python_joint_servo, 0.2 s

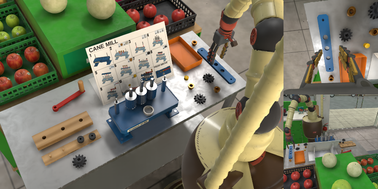R joints 39 39 33 75 0 34 -34, 517 -397 81, -1 1 -100, 9 100 1, 64. Torso joints 312. Base. Camera -171 591 1233, 48 -36 -80, -56 -83 3
arm.servo_j([0.687, 0.681, 0.579, 1.304, 0.008, 0.588, -0.600])
arm.gripper.move(0.064)
torso.move(0.312)
base.move(0.000, 0.000, 0.000)

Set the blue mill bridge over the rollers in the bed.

arm.servo_j([0.707, 0.739, 0.575, 1.257, -0.002, 0.572, -0.656])
